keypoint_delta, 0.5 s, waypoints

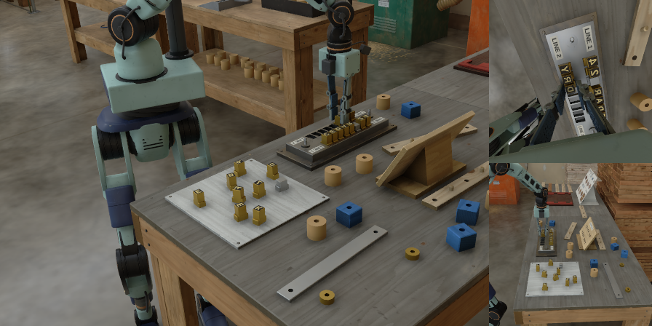R 215 646 1465, 0 100 0, 64 0 -77, 27. Base. Camera 704, -3 47 88, 100 7 0

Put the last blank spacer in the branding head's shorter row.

R495473490500500501498500499 B500500500
